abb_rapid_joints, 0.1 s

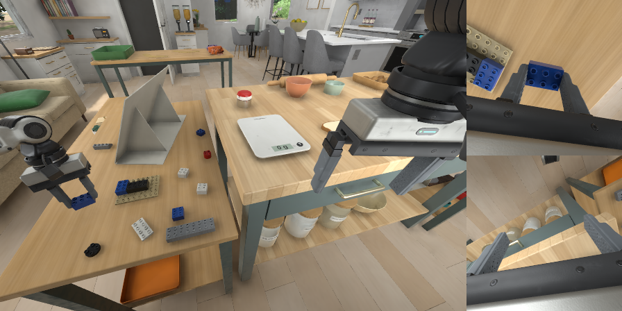R joints 106 53 -74 130 -63 105 -98, 291 -180 269, 0 0 -100, 0 100 0, 110. L joints 83 76 -94 90 96 -86 49, 393 437 64, -14 -10 -99, -58 81 0, 46. Torso joints 330. Base. Camera 125 2 462, 76 2 -65, 3 -100 0
T_ROB_R: MoveAbsJ [106.1,53.3,-73.6,130.0,-63.0,105.3,-98.2], vmax, fine, tool0;
T_ROB_R: g_MoveTo 110.0;
T_ROB_L: MoveAbsJ [83.1,75.8,-93.5,89.6,95.7,-86.3,48.8], vmax, fine, tool0;
T_ROB_L: g_MoveTo 46.4;
Set_torso [330.1];
Set_base [0.0,0.0,0.0];

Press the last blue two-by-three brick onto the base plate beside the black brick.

T_ROB_L: MoveAbsJ [83.6,70.8,-93.0,88.8,98.0,-83.6,72.8], vmax, fine, tool0;
T_ROB_L: g_MoveTo 36.4;
